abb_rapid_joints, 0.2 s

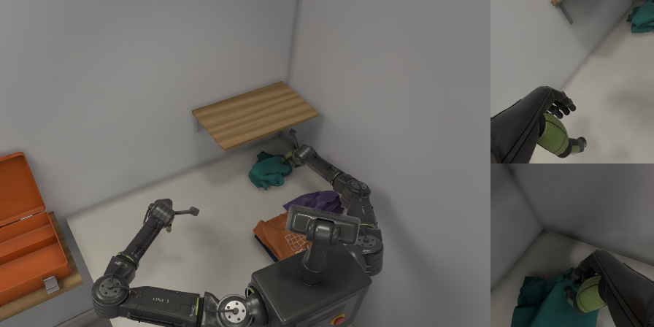R joints 72 37 -75 47 54 -49 110, 733 -383 42, 54 42 -72, 28 -91 -32, 0, tips 17 39 121, 17 56 122, 6 43 69, -10 40 62, -21 40 55. L joints 104 60 -102 110 69 -53 42, 532 224 165, 9 -2 -100, -95 29 -9, 50, tips 15 -14 125, 21 -79 125, 4 -80 125, -13 -79 122, -27 -82 109. Torso joints 364. Base. Camera -451 496 1429, 62 -36 -70, -46 -89 5
T_ROB_R: MoveAbsJ [72.2,37.2,-74.6,47.0,53.8,-49.4,110.5], vmax, fine, tool0;
T_ROB_R: g_MoveTo 0.0;
T_ROB_R: Set_thumb [16.7,39.1,120.6];
T_ROB_R: Set_index [16.9,56.2,121.6];
T_ROB_R: Set_middle [6.1,43.3,69.1];
T_ROB_R: Set_ring [-9.6,39.8,61.6];
T_ROB_R: Set_little [-20.7,39.7,55.4];
T_ROB_L: MoveAbsJ [104.1,59.8,-102.2,110.3,69.4,-53.2,42.2], vmax, fine, tool0;
T_ROB_L: g_MoveTo 50.2;
T_ROB_L: Set_thumb [14.9,-14.3,124.6];
T_ROB_L: Set_index [21.0,-79.2,125.2];
T_ROB_L: Set_middle [4.2,-79.7,125.1];
T_ROB_L: Set_ring [-12.8,-79.3,121.6];
T_ROB_L: Set_little [-27.5,-81.6,109.3];
Set_torso [363.9];
Set_base [0.0,0.0,0.0];

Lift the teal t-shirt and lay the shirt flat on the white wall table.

T_ROB_R: MoveAbsJ [72.3,37.2,-74.7,47.5,53.6,-49.7,110.9], vmax, fine, tool0;
T_ROB_R: Set_thumb [16.7,47.1,118.6];
T_ROB_R: Set_index [17.9,48.2,119.6];
T_ROB_R: Set_middle [6.1,43.3,66.1];
T_ROB_R: Set_ring [-9.6,39.8,58.6];
T_ROB_R: Set_little [-20.7,39.7,53.4];
T_ROB_L: Set_thumb [15.0,-14.4,124.6];
T_ROB_L: Set_index [20.7,-79.6,125.9];
T_ROB_L: Set_middle [4.4,-79.8,125.9];
T_ROB_L: Set_ring [-12.8,-79.4,121.6];
T_ROB_L: Set_little [-27.4,-82.3,109.3];
Set_base [0.0,0.1,0.0];
